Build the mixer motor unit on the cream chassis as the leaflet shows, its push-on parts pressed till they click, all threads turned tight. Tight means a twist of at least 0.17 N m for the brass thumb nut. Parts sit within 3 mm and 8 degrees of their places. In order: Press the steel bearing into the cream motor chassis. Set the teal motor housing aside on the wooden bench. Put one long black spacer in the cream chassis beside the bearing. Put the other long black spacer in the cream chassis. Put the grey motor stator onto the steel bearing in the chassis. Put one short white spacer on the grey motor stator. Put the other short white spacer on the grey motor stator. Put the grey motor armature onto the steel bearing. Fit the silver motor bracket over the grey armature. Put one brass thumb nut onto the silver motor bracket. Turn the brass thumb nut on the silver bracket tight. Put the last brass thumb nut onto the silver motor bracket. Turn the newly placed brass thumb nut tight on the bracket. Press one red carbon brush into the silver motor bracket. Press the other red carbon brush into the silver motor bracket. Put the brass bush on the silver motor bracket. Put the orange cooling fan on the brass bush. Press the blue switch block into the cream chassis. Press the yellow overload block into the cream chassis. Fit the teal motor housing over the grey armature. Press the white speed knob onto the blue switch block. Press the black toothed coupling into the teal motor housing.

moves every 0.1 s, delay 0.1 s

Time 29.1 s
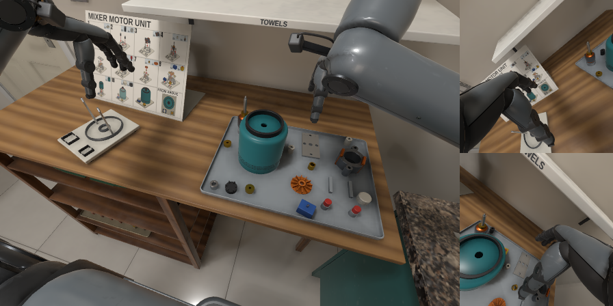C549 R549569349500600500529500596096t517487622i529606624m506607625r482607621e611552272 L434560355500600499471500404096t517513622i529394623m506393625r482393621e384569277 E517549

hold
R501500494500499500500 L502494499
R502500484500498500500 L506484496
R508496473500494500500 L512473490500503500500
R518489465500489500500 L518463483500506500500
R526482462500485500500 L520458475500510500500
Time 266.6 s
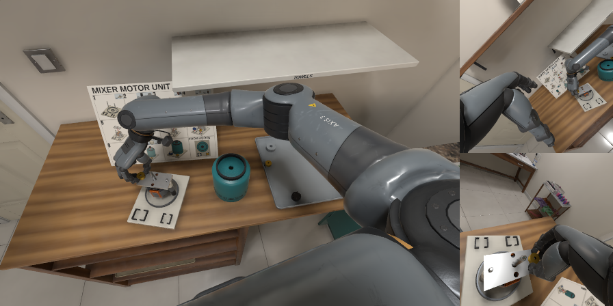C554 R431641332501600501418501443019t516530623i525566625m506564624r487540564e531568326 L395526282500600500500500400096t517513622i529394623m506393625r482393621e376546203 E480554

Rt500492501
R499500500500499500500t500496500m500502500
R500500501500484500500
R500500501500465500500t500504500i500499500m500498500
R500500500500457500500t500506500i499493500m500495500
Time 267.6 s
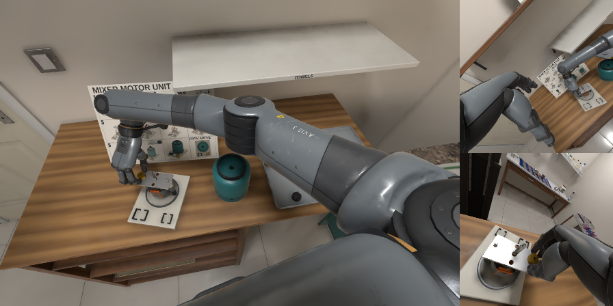C554 R431641331499600500468499405023t517527624i525566625m506567625r487540567e510569316 L396527282500600499500499400096t517513622i529394623m506393625r482393621e377546203 E480554

R502500501500503499500t500505498i500496499m500499499r500500499
R501500501500516499500t501512497i499492498m500497498r500500497e524499514
R500500500500531500500t501517496i499490498m500492498
R501500499500540500500t501508498i500494499m500496499r500500499
R501500499500544501500t501500500i500499500m500501500r500500502
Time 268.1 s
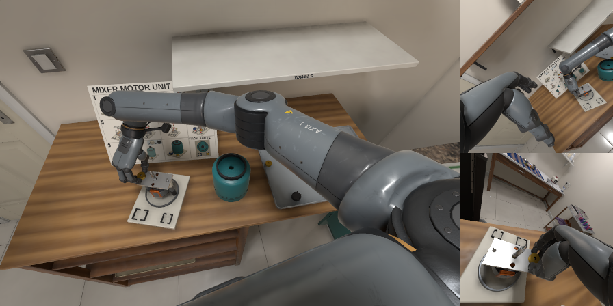C554 R431641332500600500448501415017t517530623i525565624m506563623r487540564e519569321 L396526282500600500500500400096t517513622i529394623m506393625r482393621e377546203 E480554

R500500499500541501500t501498500i500502500m500503500e539492515
R500499499499524501500t501497500i500503500m500504500
Rt500497500i500503500m500504500
R499499500500501500500t500496500i500503500m500504500
R499500500500495500500t500495501i500505500m500505501
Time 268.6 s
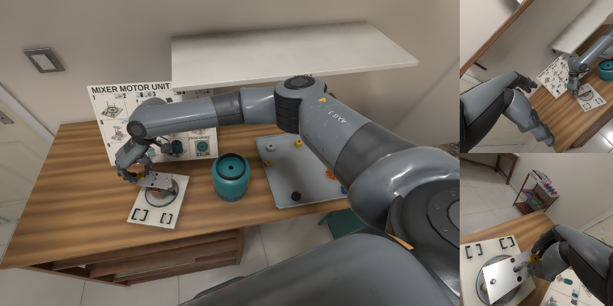C554 R431640331500600500412500453023t517527623i525568625m506567623r487540566e534567328 L395526282500600500500500400096t517513622i529394623m506393625r482393621e376546203 E480554

R500500501500477500500t500495501m500504501
R500500501500461500500t500504500i499494500m500497501
R499500500500456500500t500507500i499494500
R498500500500458500500i499494500m500495500
R499500499500467499500t500501500m500499500
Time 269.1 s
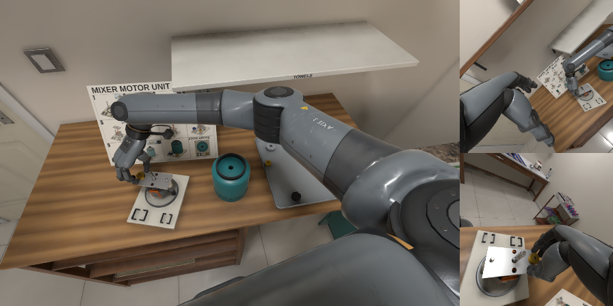C554 R430640332499600500442500419024t517527624i525567625m506568625r487540566e521570322 L395526282499600499500499400096t517513622i529394623m506393625r482393621e376545202 E480554

R501500499500483499500t500503499i500496499m500499499
Rt501510497i499494498m500496498r500500497
Rt501514496i499493498m500495498
R501500501500508500500r500500497e511498508
R500500500501523500500t502513497i499491498m500496499r500500497
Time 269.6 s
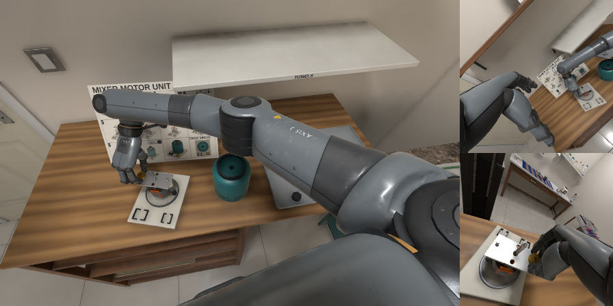C554 R431641332500600500469500405018t517530623i525565625m506564623r487540564e509568315 L395526282500600499500499400096t517513622i529394623m506393625r482393621e377545203 E480554

R500500499501535500500m500496499
R501500499500541500500t501506499i500495499m500498500r500500499
R500500500500545501500t500500499i500501500m500501500r500500502e546493518
R500500499499535501500t500499500i500502500m500502500
R500500499499517501500t500499500i500502500m500503500
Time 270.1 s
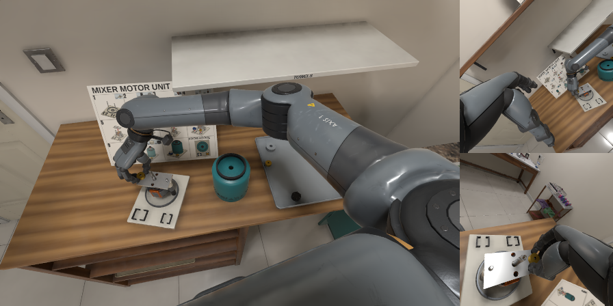C554 R430641332501600501419501441018t516530623i525565625m506563623r487540562e530568326 L395526282500600500500500400096t517513622i529394623m506393625r482393621e376546203 E480554

Rt500498500i500502500m500503500
Rt501497500i500503500m500503500
Rt501493500i501506500m500505501r500500501
Rt501493500m500505501r500500502
Rt500495500i500503500m500505501r500500502
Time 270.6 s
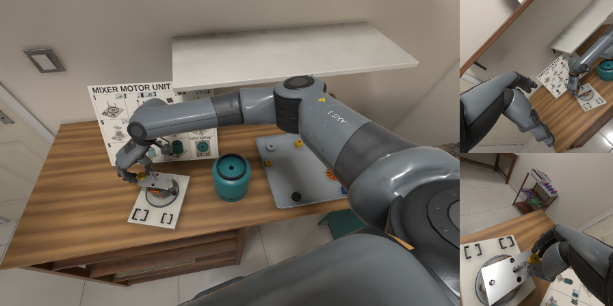C554 R431641331500600500411500454026t517526623i526570625m506568624r487540564e535567327 L396527282500600499500499400096t517513622i529394623m506393625r482393621e377546203 E480554

R500499499r500500502
R500498499
R500498499500491500500
R500499500500472500500
R500500501500459500500t500505500i499494499m500495500
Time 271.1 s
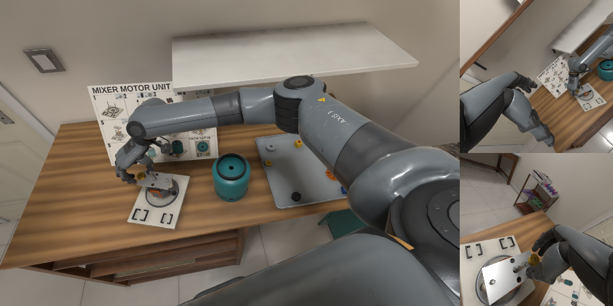C554 R431640331500600500414500449035t517521623i526573625m506573625r487540566e534567327 L395526282500600500500500400096t517513622i529394623m506393625r482393621e377546203 E480554

R499501500500457500500i499494500
R498501500500459500500m500495500
R499500499500470499500t500504500i500495500m500495500
R501499498500486499500m500495500
R502499500t500503500
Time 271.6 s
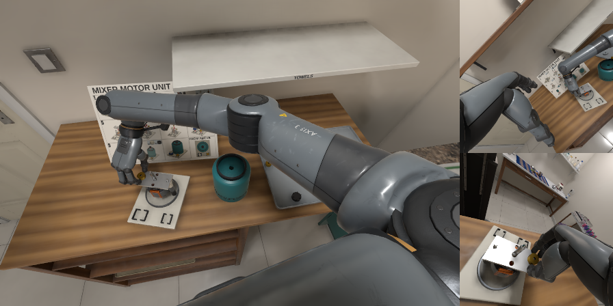C554 R431641331499600500466499406024t517526623i525567625m506567625r487540566e511569316 L396527282500600499500499400096t517513622i529394623m506393625r482393621e377546202 E480554

Rt500501500m500500499
R501500501500511500500t501508498i500496499m500498499r500500498e516499511
R500501501500527500500t502513497i499493498m500495498r500500497
R501501500500538500500t501510497i500494498m500496498r500500498
R501500499500544500500t500502500i500498500m500500499r500500501e552497523
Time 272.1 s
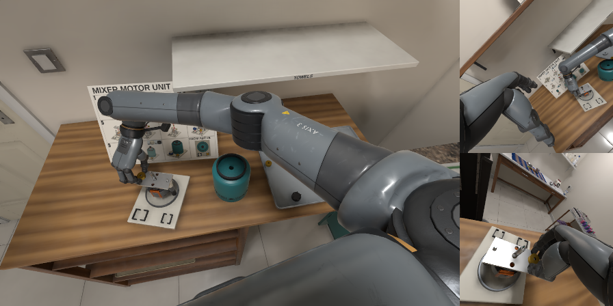C554 R431641331500600500452500412018t517529623i525564625m506562624r487540565e517569320 L396527282500600500500500400096t517513622i529394623m506393625r482393621e377546203 E480554

R501500499500545500500t500497500i500501500m500503500r500500502
R500499499499530501500t500496501i500502500m500503501r500500502
R499498499t500496501i500502500m500503501
R499499500500502500500t500496500i500503500m500503500
R499500500500498500500t500494500i501507500m500506500
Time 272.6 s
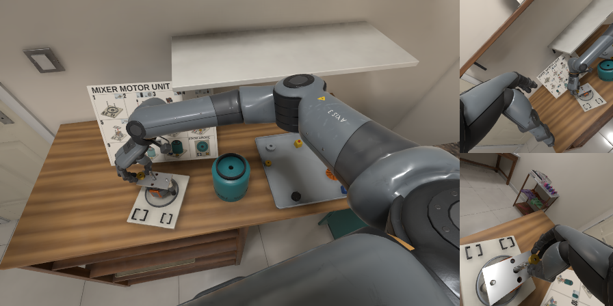C554 R431640331500600499412499453023t516526624i525566625m506565624r487540566e534566328 L395526282500600500500500400096t517513622i529394623m506393625r482393621e376546203 E480554

R500500501501482500500t501496500m500506500
R501500501501464500500t501504500i500497500m500499501
R500500500500457500500t500507500i500495500
R499501500499458500500e447499477
R499500499499463499500t500505500i500496500m500495500
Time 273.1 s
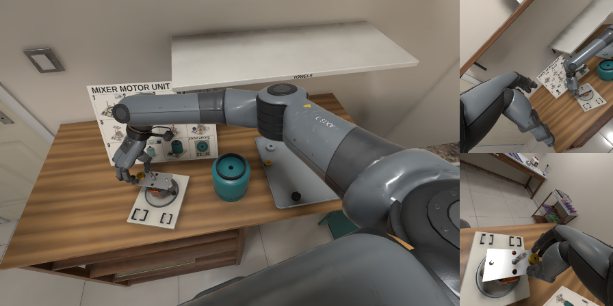C554 R431640331499600500438500421026t517525624i525568625m506568625r487540566e523569323 L395526282499600499500499400096t517513622i529394623m506393625r482393621e376545203 E480554

R499499499500478499500t501504499i500498499m500498499
Rt501509498i500495499m500496499r500500498
R502499500500499500500t501515495i499493498m500495497r500500497
R502500500500504500500t501515495
R500500500501518500500t502516496i499491498m500495498r500500497
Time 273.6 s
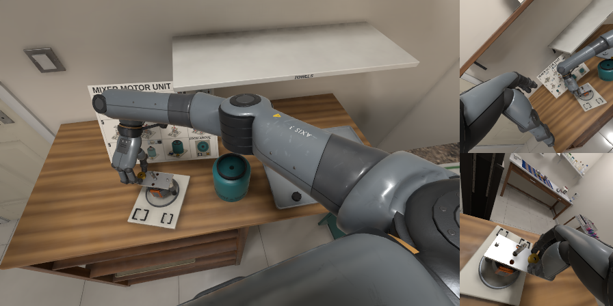C554 R431641331500600500469500405018t517530623i525565624m506563624r487540565e509568316 L396526282500600499500499400096t517513622i529394623m506393625r482393621e377546203 E480554

R499500499501533500500t502514496r500500497
R500500499500542500500t501508498i500495499m500497499r500500499e551497525
R500500499500545500500t500501500i500500499m500501500r500500501
R500500499499538501500t500499500i500501500m500502500r500500502
R500499499499521501500t500499500i500502500m500502500
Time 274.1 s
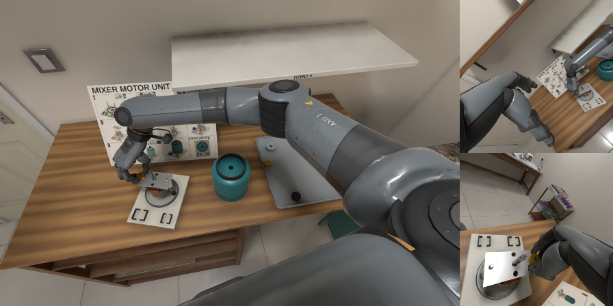C554 R430640331501600501421501438017t516530623i525565624m506563623r487540562e529567326 L395526282500600500500500400096t517513622i529394623m506393625r482393621e376546203 E480554

R499498499t500498499i500502500m500502500
Rt500498500i500503500m500503500
R500500500500491500500t501494500i501505500m500506501r500500501
R500500500500472500500t501493500i500505500m500506501r500500502
R500500500500459500500t501499500i500496500m500497501r500500503
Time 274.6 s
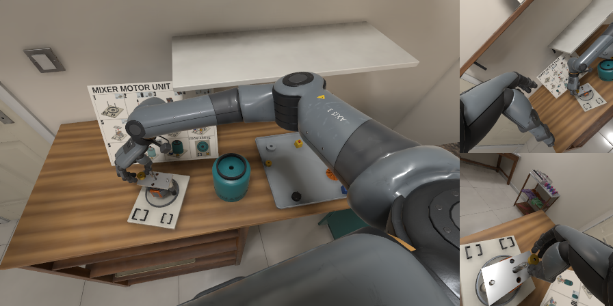C554 R431640331500600500414500450026t516526623i526569624m506567623r487540563e533566328 L395526282500600500500500400096t517513622i529394623m506393625r482393621e377546203 E480554

R499500500500457500500t500500501i500496500m500496500
R499501501500459500500t500501500m500496500
R499500499500470500500i500498500
R501500498500486500500t500505499m500498500
Rt501511498i500496499m500496499r500500497
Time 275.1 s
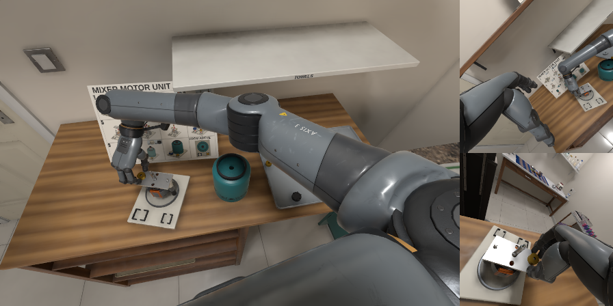C554 R431641331499600500466499406027t517523623i525567624m506566624r487540566e511568317 L396526282500600499500499400096t517513622i529394623m506393625r482393621e377546203 E480554

Rt501517496i499493498m500493497
R501500501500511499500t500499500i500501500m500501500r500500501e513498509
R499500500500527499500t501503500i500497500m500499500r500500501
R500500499500538500500t501505499i500496499m500498500r500500499
R502500499500542501500t500503499i500498499m500498499r500500498e552496523
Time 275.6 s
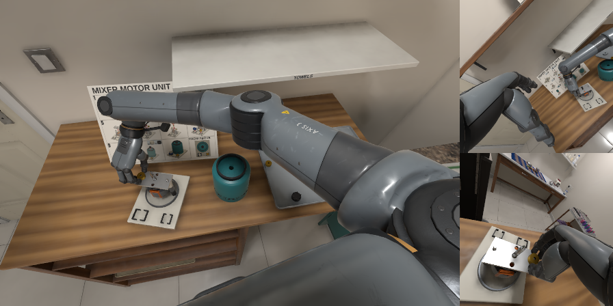C554 R431641331500600500452500412020t516528623i525566624m506563623r487540566e516568320 L396527282500600499500499400096t517513622i529394623m506393625r482393621e377546203 E480554

R502500499500543501500t500501500i500500499m500501500
R501500499499531501500t501499500i500502500m500502500
Rt501498500i500502500m500502500
R499500499500503500500t501498500i500503501m500503500
Rt500496500i500504500m500504500
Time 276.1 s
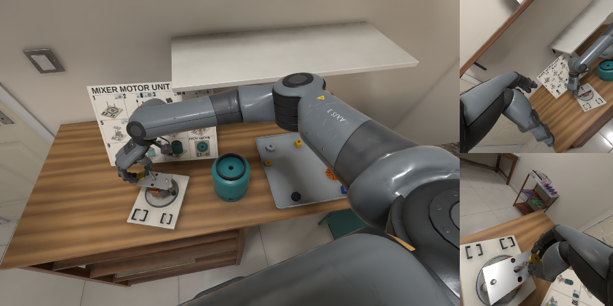C554 R430641331500600499412499453021t516528623i525566624m506564623r487540564e533565328 L395526282500600500500500400096t517513622i529394623m506393625r482393621e376546203 E480554

hold
hold
Ri500502500m500503500r500500501
Rt501498501i500502501m500504501r500500502
R500499500t501498501m500504501
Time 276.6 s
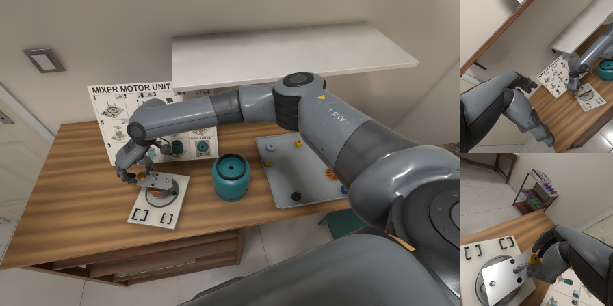C554 R431641331500600500411500454029t516524623i526570624m506568623r487540564e534565328 L395526282500600500500500400096t517513622i529394623m506393625r482393621e377546203 E480554

R500498501500492500500t501498501r500500502
R500498501500474500500i500501500
R500500501500460500500t500505500i500495500m500496500
R499501500500457500500t500506500i499494500e452503480
R498501500500459500500m500495500
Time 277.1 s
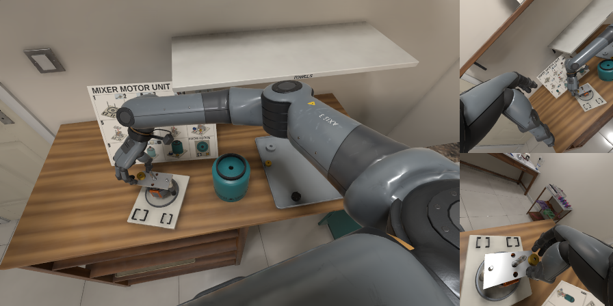C554 R431640332500600500431500428033t517522624i526572625m506571624r487540566e526568324 L395526282500600499500499400096t517513622i529394623m506393625r482393621e376546203 E480554

R499499499500469500500t500505500i500495500m500496500
R501499498500485499500i500498500m500496500
Rt500502499i500498499m500499500
Rt501508498i500496499m500498499r500500498
R500500501501509500500t501514496i499493498m500496498r500500497e513497510
